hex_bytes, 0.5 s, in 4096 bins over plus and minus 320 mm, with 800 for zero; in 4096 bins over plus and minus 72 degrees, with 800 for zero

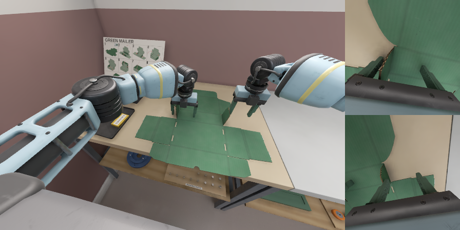R 308 362 380, -1 100 0, 98 1 -21, 71. L 57 420 434, 2 100 0, 98 -2 -19, 100. Base. Head 12 45. Camera 434, 0 71 71, 100 0 0

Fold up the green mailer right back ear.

7F77028E07FD8037FB130800800800800800800172800800800800800
